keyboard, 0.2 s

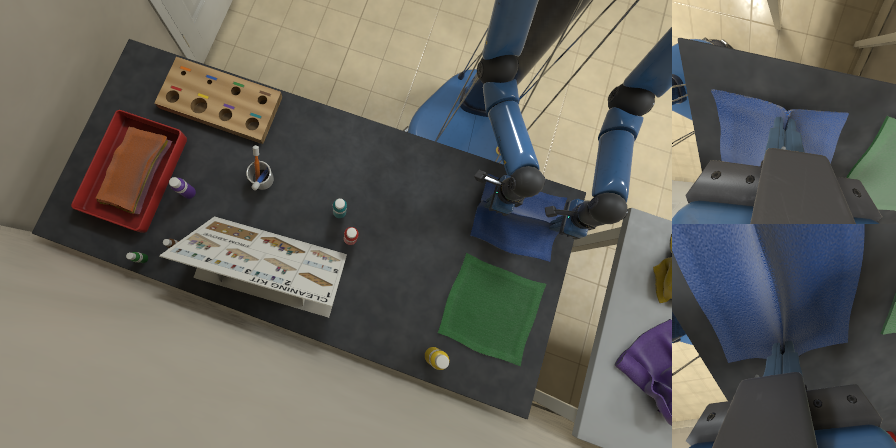R 458 1145 264, 0 100 -1, -34 -1 -94, 5. L 646 1145 198, 0 100 -1, -33 -1 -94, 5. Base. Camera 1188, 0 98 18, 100 0 0

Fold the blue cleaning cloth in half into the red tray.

R> a1 r26 s1 k2 j1 x5 L> r26 k2 x5
